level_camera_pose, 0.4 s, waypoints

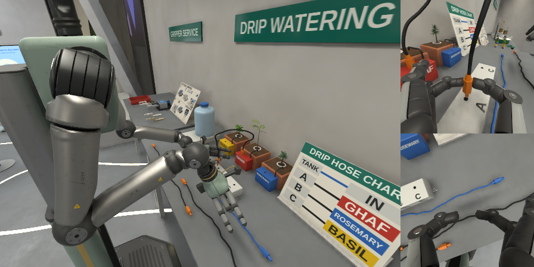R 83 515 472, 45 89 7, 16 0 -99, 28, tips 0 -24 129, 23 102 129, 0 22 130, -23 103 129. L 82 563 782, 77 13 -62, -63 1 -78, 10, tips 0 16 128, 23 -78 146, 0 -12 129, -23 -78 145. Base. Camera 1452, -1 46 89, 100 3 0
R521629368545589507516500401028t500500500i500500500m500500500r500500500 L521641446577513438437501422010t500500500i500500500m500500500r500500500 B500500500

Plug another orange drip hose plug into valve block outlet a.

R521629368545589507516500401027 L521644445577513438437502422000t500487490m500517492r500499500
